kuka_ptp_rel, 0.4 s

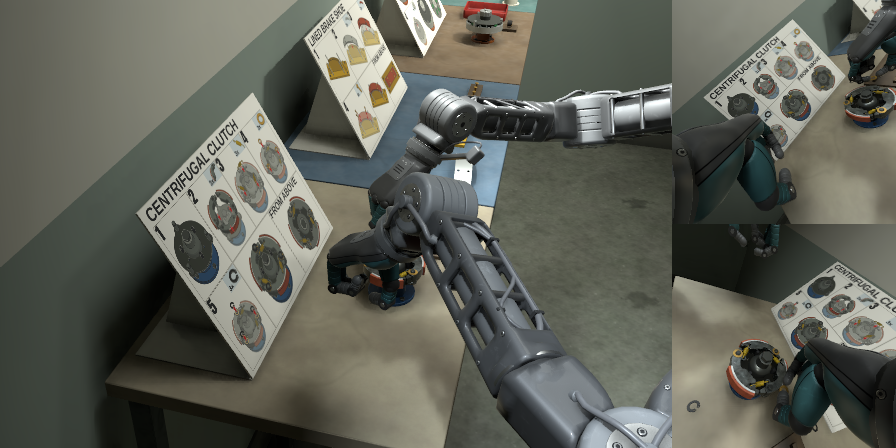R joints 52 34 -54 102 59 -70 5, 555 -59 79, 0 1 -100, 66 75 0, 3, tips 18 33 107, 18 58 108, 7 44 67, -10 42 59. L joints 65 65 -60 121 63 -72 37, 521 227 160, 0 1 -100, -95 30 0, 7, tips 17 -31 107, 18 -63 108, 6 -43 74, -10 -40 66. Torso joints 289. Base. Camera 290 990 802, 28 -79 -55, -94 -34 1

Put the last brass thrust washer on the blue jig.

R: PTP_REL {A1 -0.88, A2 -0.69, A3 -0.84, A4 0.71, A5 -1.74, A6 0.47, A7 1.36}
R: GRIP(0.3)
